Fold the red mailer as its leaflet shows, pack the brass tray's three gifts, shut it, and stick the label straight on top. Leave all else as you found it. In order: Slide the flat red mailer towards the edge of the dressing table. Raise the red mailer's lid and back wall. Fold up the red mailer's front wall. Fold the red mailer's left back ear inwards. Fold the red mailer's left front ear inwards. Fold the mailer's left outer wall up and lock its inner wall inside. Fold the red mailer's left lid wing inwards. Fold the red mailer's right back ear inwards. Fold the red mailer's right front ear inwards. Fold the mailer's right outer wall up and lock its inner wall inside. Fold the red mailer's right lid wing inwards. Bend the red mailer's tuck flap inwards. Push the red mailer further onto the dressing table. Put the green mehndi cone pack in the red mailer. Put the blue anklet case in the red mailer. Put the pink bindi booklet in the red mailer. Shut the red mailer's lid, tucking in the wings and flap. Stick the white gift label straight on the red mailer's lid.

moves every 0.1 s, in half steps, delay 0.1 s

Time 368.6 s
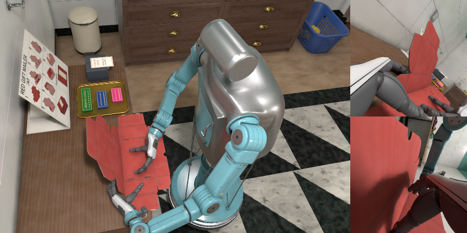C552 R479808427421553470532494406096t515488623i521600626m504606625e523791533 L474798393518515597598498482096t515512623i521394624m504395625e552786374

R490518501517500462500 L517510416
R490518501516500461500 L521512423499498499500
R491518503516502464500 L536508453499488499500
R491520503515502467500t511510502i503490502 L553504489500478497500
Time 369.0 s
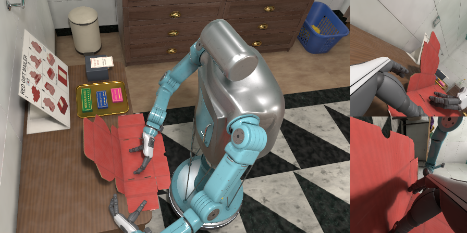C552 R478807426435571474532495405096t516487623i521599626m504606625e514787530 L478800376517515597598498483096t515512623i521394624m504394625e549779365

R491520503515502467500t510510502 L569502510499472496500
R491520503516502464500 L577500513499468496500
R490522501514500462500i503490502 L583504519501466499500
R490522501516500461500 L590506526504466502500
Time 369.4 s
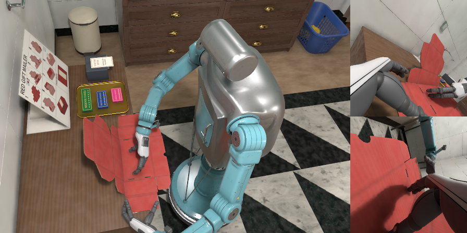C552 R478807426453586481530496405096t517487623i522600626m504606625e507782525 L492800376498516599600496502096t515512623i521394624m504394625e573790371

R491522503516502461500t509511503 L595508532506468503500
R493522501517502462500t508511503i502490502 L598510535505470506500e629494583
R493522501516500464500t507511503i501490502 L599510539507470507500e636470570
R493524501516500464500t506510503 L598512540507470507500e632452566
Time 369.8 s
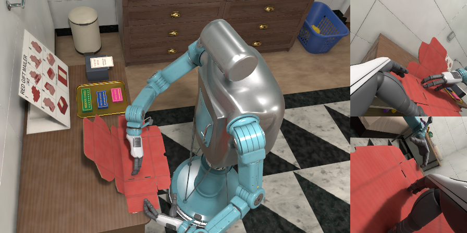C552 R476807426477597490529497404096t518488623i523600626m504606625e500777518 L511801382474513596596498527096t515512623i521394624m504394625e601793388

R497522503514500471500t504510503i500491502 L592524540507472510500e608450566
R500522503508500485500 L579544541508474514500e573458566
Rt502509502i499491501 L557564540509480516500e537476542
Rt501509502i499491501 L528582536505488512500e507494507
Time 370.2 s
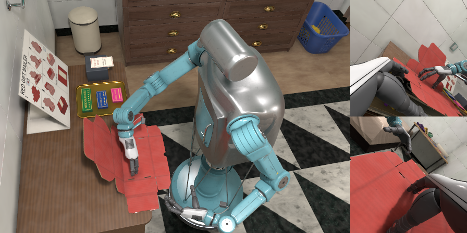C552 R476808425496600496529497404096t520489624i523599626m504606625e497773512 L530806390453506588588503547096t515512623i521394624m504394625e624783403

Rt501508502m501500500 L510572526e495504488
Rt501508502i498491502 L501536513e493504490
Rt500508502i498491502 Le499502496
Rt499508503
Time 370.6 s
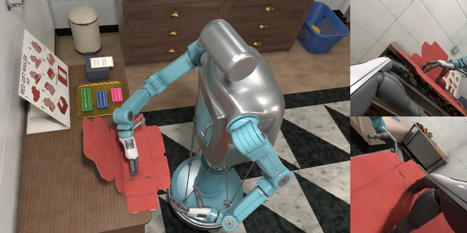C552 R476808425497600496529497404096t519488623i522598626m504606625e498773512 L533819396447501585585507552096t515512623i521394624m504394625e625782404

Ri499492501
Rt499508502i499493501
hold
Ri499493501 L497502497
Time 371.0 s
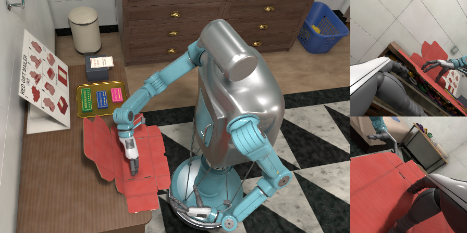C552 R476808425497600496529497404096t517489623i521598626m505606625e498773512 L533819396448501585585507552096t515512623i521394624m504394625e625782403

Rm499500500
Rt501507502
Rt499507502m499500501
Rt498507502i499492502
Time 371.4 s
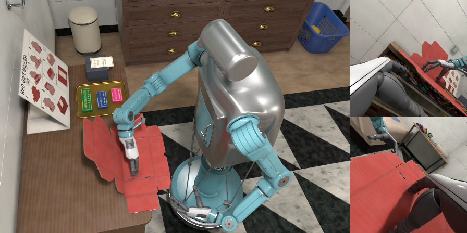C552 R476808425497600496529497404096t517488623i521598626m504606625e498773512 L533819396448502585585507552096t515512623i521394624m504394625e625783403

hold
L497500506
Rt498507502i499493501 L492500532e508492503
Ri499494501 L485498563e514488512
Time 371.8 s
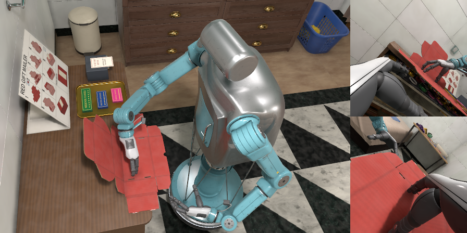C552 R476808425497600496529497404096t516488623i521597627m504606625e498773512 L533819397448502585585507552096t515512623i521394624m504394625e625783403

Rt497507502i499495500 L483496579e515488516
Ri499496500 L481496580e512492519
Rm501500500 L484496580e509492516
Rt497506502i500495501 L484494580e506492521
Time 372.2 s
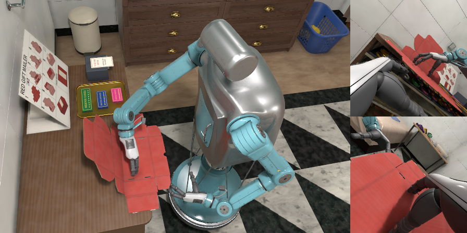C552 R476808425497600496529497404096t516488623i520597626m504606625e498773512 L530818414448501585585507552096t515512623i521394624m504394625e627780407

L486492579e504492531
Ri500494501 L486484573e506492524
L490470545500500497500e517486498
L494454514500500494500e525480477
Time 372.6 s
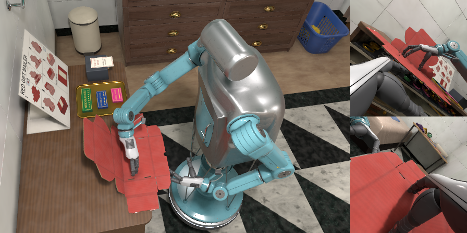C552 R476808425497600496529497404096t516488623i521597626m504606625e498773512 L527815430448502585585506552096t515512623i521394624m504394625e629778412

Ri500493501 L490448498500502494500
Rt497506501i500493502 L483448497499502496500
Ri500492502 L475450496499502496500
Ri500493501 L468454495500502494500
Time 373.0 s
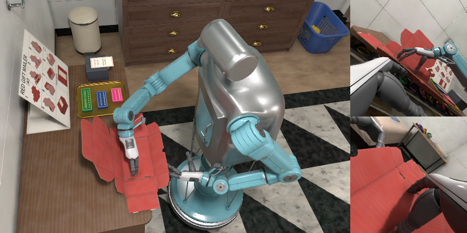C552 R476807425497600495529496404096t515488623i521597626m505606625e498773513 L525805430448505585586502552096t515512623i517395624m504394625e633775406

Ri500494501 L459460491499502493500
Ri500495501 L454468488499502493500
Rt498506502i500495501m499500500 L451474488499506490500i505497499
L447480487498508489500i506495499
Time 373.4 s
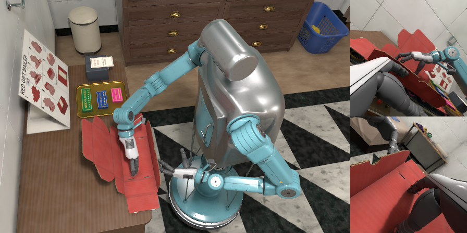C552 R476808425497600496529497404096t514488623i520597626m504606625e498773513 L517797429450508586586496550096t515512623i519397625m503394625e630776390

Ri500495501 L444490484496508487500i505496499m501498500
Ri501496501 L445500482496508487500i500499500m502496500
Rt499506502 L455510484496506487500i498501500m502495499
Ri501497500 L467516487497504491500i497501500m502494499
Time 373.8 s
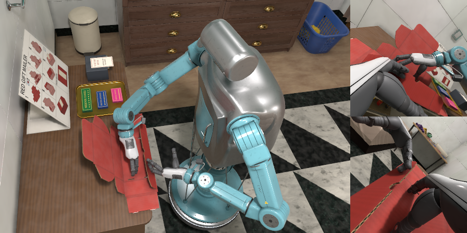C552 R476808425497600496529497404096t514488623i520597627m504606625e498773513 L507795426457514589589488545096t515512623i523393624m504397626e610774358

Rt499505501 L481514491m501493499
Ri501498500m501500500 L493508493499502501500m500493498
Ri501496501 L513500493501512504500m499492498
Ri501495501 L530494494504520507500m498491498
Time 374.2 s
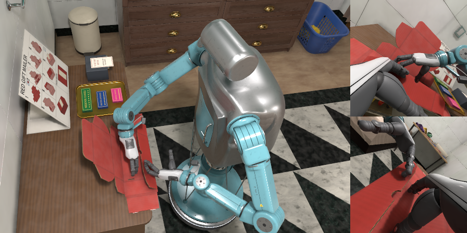C552 R476808425497600496529497404096t515488623i521597626m504607625e498773512 L505796425459514590589487543096t515512623i521398625m506396626e604772353

Rm500499500 L544500497504516510500
Rt499505501 L550510500504508513500m498496499
Ri500495501 L549522509504496513500m498499499
Ri500494501 L548528516502484511500
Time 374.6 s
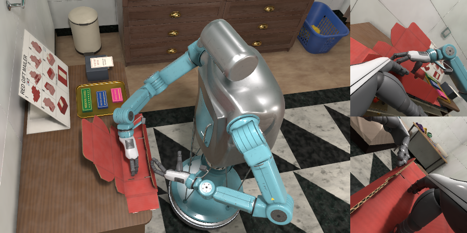C552 R476808425497600496529497404096t515488623i521597626m504606625e498773512 L514795425467509594594494534096t515512623i521398625m505390625e617774364

L543532520500474511500m499501500
Rt500506502 L536532521500472508500m500502501e555492659
Ri500493502 L522522515500480506500m501504501e527490597
Le509494533
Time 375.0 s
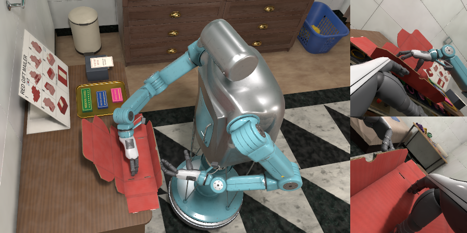C552 R476808425497600496529497404096t515488623i521597626m504606625e498773512 L523801430450506586586501550096t515512623i521398625m503391625e633775397

Ri501494501
Rt500505501
Rt500506501i501496500
hold
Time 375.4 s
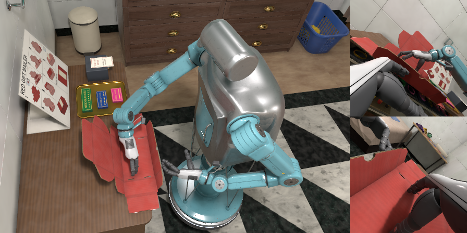C552 R476808425497600496529497404096t515488623i521597626m504606625e498773512 L523802430448505586586502552096t515512623i521398625m504393625e634774402

Ri500495501
Rt500505501i500493502
L499502499
Ri500494501
hold
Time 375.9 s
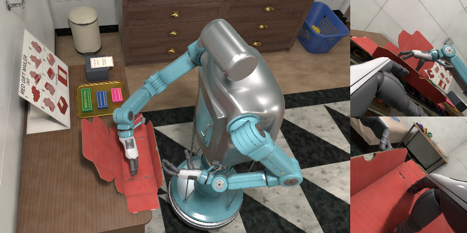C552 R476808426497600496529497404096t515488623i521597627m504606625e498773512 L523802430449505586586502551096t515512623i521398625m504393625e634774401

Ri500495500
Ri500495501
Ri500494501
hold
Rt500504500
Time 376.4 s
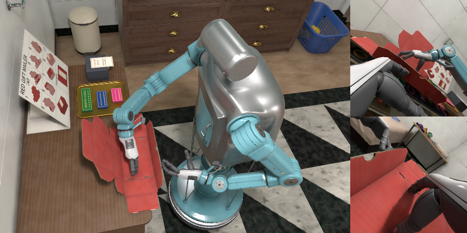C552 R476808426497600496529497404096t515488623i521598626m504606625e498773512 L523802430449505586586502551096t515512623i521398625m504393625e634774402

Ri500493502
Rm500500501
Ri500493501
Rt500504501
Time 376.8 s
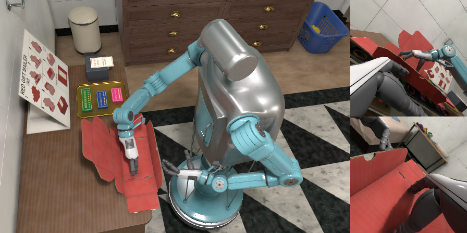C552 R476808426497600496529497404096t515489622i521597627m504606625e498773512 L523802430449505586586502551096t515512623i521398625m504393625e634774402

R501522504i500495501
Ri500495501
hold
hold
Ri500496501
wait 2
R501500504t500504501 L510498469500500494500t500495501i500504500m500506500
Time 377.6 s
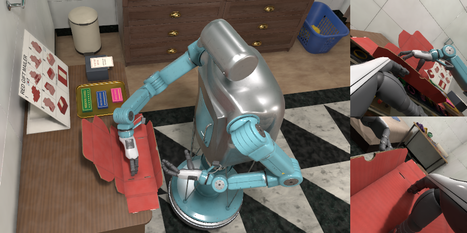C552 R476808426496600496529497404096t515489623i521597627m504606625e498773512 L523802430449505586586502551096t515512623i521398625m504393625e634774402

R501480504504502499500i500497500 L521494440502500490500t500489501i500509500m500512500
R508470503506514495500t500501500m500499500 L525494427500502489500t500488501i500508499m500512500
R514470506506526492500t500497500i500507498 L524496429497502491500t500487500i500505498m500512500
R517476509506532489500t500495500i500511498 L518498426497502494500t500488500i500507499m500512500
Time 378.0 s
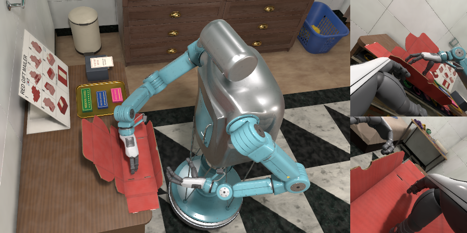C552 R477803426499600499522500402093t515492623i521594627m504606626e497772513 L527801418450509586586496551079t515500624i521408626m504406625e637770393

R517476509508534488500i500510498 L513498423496502496500t500498500i500501500m500501500e502478449
R515476508509534489500 L511500421494504497500t500489500i500509500m500503500
R515478508509534489500 L506500424494506497500t500498500i500503500m500503500
R517478509508534488500 L483500437493510495500t500496500i500505500m500505500
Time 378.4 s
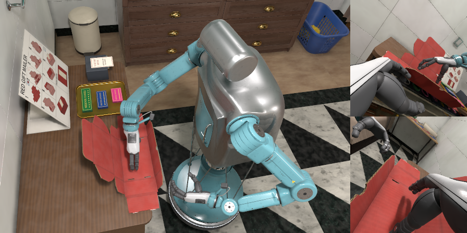C552 R481798429507600504497504400096t515488623i521606624m504606626e498773514 L530801401453513587587495548061t515490625i521415625m504413625e638765383

R515478508508534488500 L457500450492516497500t500496500i500504500m500501500
R515480508509534489500 L436500461492520497500t501484498i500511499m500504499
R515484508509534489500e493492504 L426500468492522497500t500498500i500502500m500502500
R515492508506532489500e485486514 L422500472492524497500t499505500i500497500
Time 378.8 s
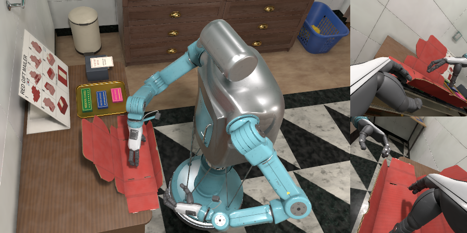C552 R485793430517598507473512405096t515488623i521606624m504606626e498774513 L521801391464519591593495537045t516480624i521423625m504417625e629765367

R514498509506532489500e487488512 L420500473493524498500
R514500509508534488500e495496507 L419500474493524498500t500505500
R514500509508534488500e496494504 L419498474493524498500
R514500509509534489500e490490507 L419498474493524498500
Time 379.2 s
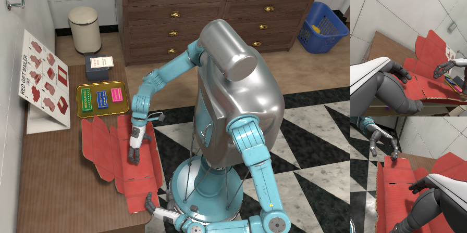C552 R488793432527596506451519415096t515488623i521606624m504606626e496772515 L504801385482524595598495519055t515488624i521418625m504418625e607768351

R514502509509534489500e487486507 L417498476494524500500
R514502509508532488500e488486508 L420498479494524500500
R517500509506532489500e488486508 L424498480493524501500
R515500510506534489500e488486505 L424498480490524501500
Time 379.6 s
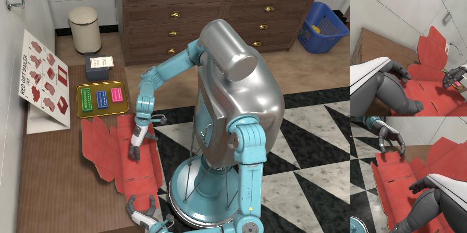C552 R492793434536593504434529431096t515488623i521606624m504606626e494769517 L488801380500528596600495501056t515489624i521418625m504418625e583770346

R514504509507532490500e488484505 L427498483492524500500
R510526507506526492500e493492510 L436502496494522500500
R508546506505518493500e505508512 L448508515496518501500
R506542503 L466518540497512500500
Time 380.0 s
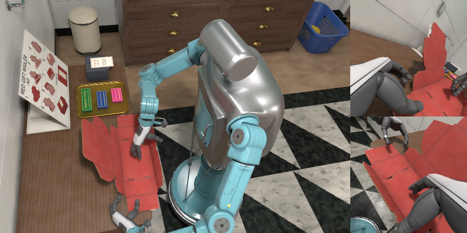C552 R495796436543590500423536448096t515488623i521606624m504606626e492767518 L475801378517532593599495484056t515489624i521418625m504418625e558770350

R501528501 L482524552499508499500
R500522500 L494520538499504499500
R500520500
R503520500
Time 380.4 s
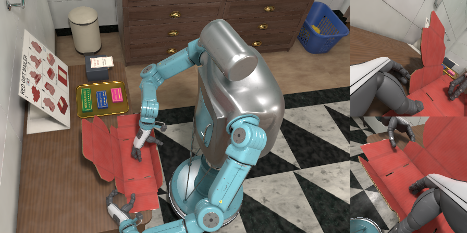C552 R495801436543590499422536449096t515488623i521606624m504603625e493769520 L471805386522533592597494478056t515489624i521418625m504418625e550771355

Rm500505500
R506516503503500494500
Rm499507500
Rm499508500
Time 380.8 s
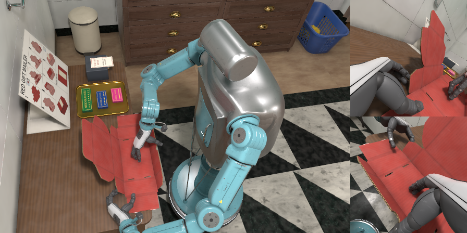C552 R494802436541591498421535449096t515488623i521606624m505602625e494769520 L472805386522533592597494479056t515489624i521418625m504418625e550771355

Rm499509500
Rm499509500
Rm498510500
Rm498511500
hold
Rm498512500
Rm498513499
hold
Rm499514499
hold
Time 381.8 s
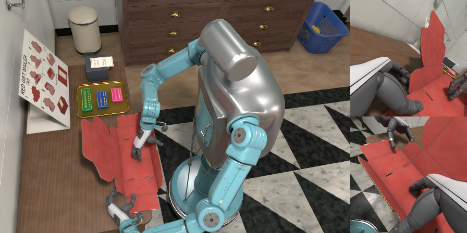C552 R495801436541591498421534449096t515488623i521606624m504603626e494769520 L472805386522533592597494479056t515489624i521418625m504418625e550771355

Rm499515498
L508496506500498500500
Rm499516497 L528488518499494499500
L541482527499490499500
Rm498517496 L546476529500486500500
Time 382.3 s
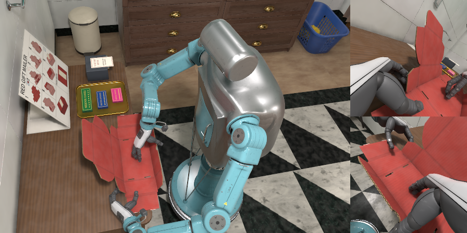C552 R495801436541591498421534449096t515488623i521606624m504604626e494769520 L475803389520534592598493482056t515489624i521418625m504418625e556772353

Rm499518496 L540476534501482499500e583492472
L530478544500478500500
Rm499518496 L521482552500476500500i501501501
Rm499518496 L512486554499472499500
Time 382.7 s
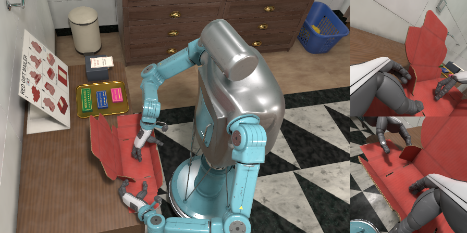C552 R495801436541591498421534449096t515488623i521606624m504604626e494769520 L483799397506535594600493497056t515489624i520417625m504418625e573771347

Rm499519496 L501492554499468499500i502501500
L492498553497468500500i501501500
Rm499519496 L487502548499472501500
L485502533500480500500
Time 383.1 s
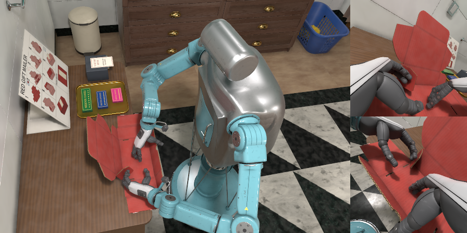C552 R495801436541591498421534449096t515488623i521606624m504605625e494769520 L482797409485537592598493519056t515489624i522418626m504418625e580768344

Rm499520496 L484504523501486501500e493514510
R501518501m499520495 L484506521501488501500e506538530
Rm499521495 L485506514500488500500e514544536
L491506505499492499500e510528523
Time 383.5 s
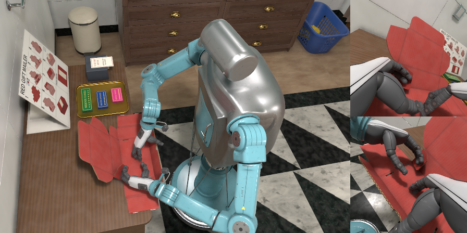C552 R495801436541591498421534449096t515488623i521606624m504605625e494769520 L479798414475536590595493530056t515489624i522418626m504418625e578770346

L497504497499500499500
L502500490500506500500m499499500
L506496486501510499500
L509496486501512499500e472436455
